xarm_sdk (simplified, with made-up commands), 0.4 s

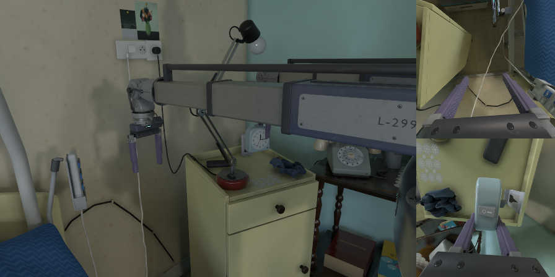R 702 -363 916, -1 0 -100, 92 -40 -1, 40. L 793 170 916, 0 0 -100, 0 100 0, 80. Camera 82 632 1243, 66 -69 -28, -73 -69 -2
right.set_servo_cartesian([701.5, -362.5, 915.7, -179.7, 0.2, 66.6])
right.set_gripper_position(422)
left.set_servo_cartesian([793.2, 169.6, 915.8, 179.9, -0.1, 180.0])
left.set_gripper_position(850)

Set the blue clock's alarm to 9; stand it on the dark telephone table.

right.set_servo_cartesian([701.0, -362.5, 964.1, -179.7, 0.2, 66.7])
right.set_gripper_position(318)
left.set_servo_cartesian([793.4, 170.2, 963.8, 180.0, 0.0, 180.0])
